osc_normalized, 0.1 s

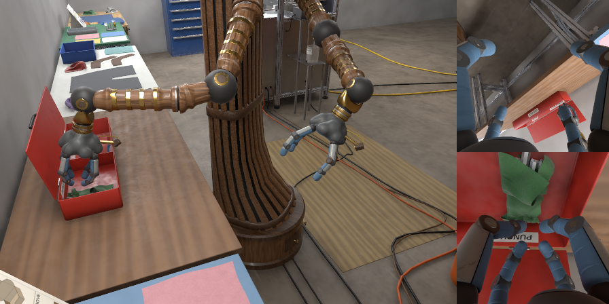R -261 -915 960, -23 -20 -95, 7 -98 19, 37, tips 0 -29 179, 28 0 179, 0 28 179, -28 0 179. L 407 -547 990, -44 -39 -81, 70 -72 -2, 160, tips 0 89 179, 90 0 179, 0 -90 179, -90 0 179. Base. Camera 643 -1505 1599, -41 76 -51, 89 46 -3

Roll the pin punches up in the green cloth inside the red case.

[0.022, 0.011, 0.019, 0.032, -0.007, 0.000, 0.55, 0.000, -0.014, 0.000, 0.013, 0.000, 0.000, 0.000, 0.015, 0.000, -0.013, 0.000, 0.000, 0.000, 0.000, 0.000, 0.000, 0.000, 0.000, -0.63, 0.000, 0.000, 0.000, 0.000, 0.000, 0.000, 0.000, 0.000, 0.000, 0.000, 0.000, 0.000, 0.000, 0.000, 0.000]
